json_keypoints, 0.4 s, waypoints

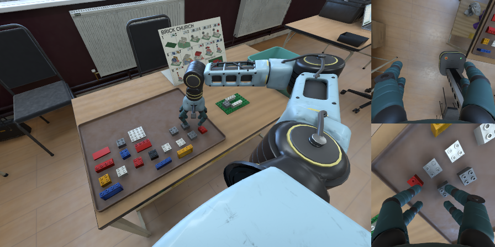R 397 -378 65, 2 -2 -100, 72 69 0, 43, tips 19 -30 131, 19 30 131, -19 30 131, -19 -30 131. L 397 338 314, 0 0 -100, 0 -100 0, 112, tips 19 66 131, 19 -66 131, -19 -66 131, -19 66 131. Head -44 50. Camera 108 -54 556, 46 -45 -77, -70 -72 0
{"right": {"points": [395.1, -375.5, 185.2, 374.2, -399.4, 65.2, 419.8, -355.9, 65.2], "thumb": [19.0, -29.7, 131.4], "index": [18.6, 29.5, 131.5], "middle": [-18.6, 29.6, 131.2], "ring": [-18.6, -29.6, 131.2]}, "left": {"points": [397.1, 338.2, 434.5, 396.9, 272.4, 314.4, 396.9, 404.1, 314.5], "thumb": [18.6, 66.1, 131.0], "index": [18.6, -66.1, 131.0], "middle": [-18.6, -66.1, 131.0], "ring": [-18.6, 66.1, 131.0]}, "head": [-0.769, 0.873]}

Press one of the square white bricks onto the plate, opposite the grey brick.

{"right": {"points": [396.1, -277.8, 182.2, 394.9, -310.7, 62.6, 414.8, -250.8, 62.6], "thumb": [19.0, -29.8, 131.8], "index": [18.6, 29.9, 131.5], "middle": [-18.6, 29.2, 131.5], "ring": [-18.6, -29.1, 131.4]}, "left": {"points": [397.1, 338.5, 434.4, 396.9, 272.5, 314.5, 396.8, 404.2, 314.3]}}
